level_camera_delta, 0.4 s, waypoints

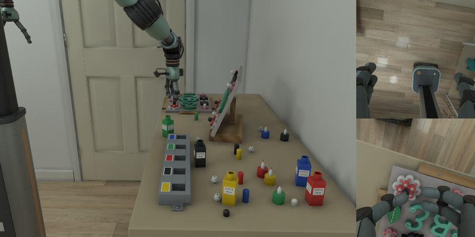R -24 372 1316, 0 100 0, -31 0 95, 20, tips 0 -20 135, 12 17 130, -12 16 130. L -782 133 1499, 0 100 0, 100 0 6, 126, tips 0 75 145, 12 -74 147, -12 -74 147. Base. Camera 420, 0 33 94, 100 0 0

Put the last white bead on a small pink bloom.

R498495498500499500499t500501495i500500500m500501500 L500501501500500500500 B500500500
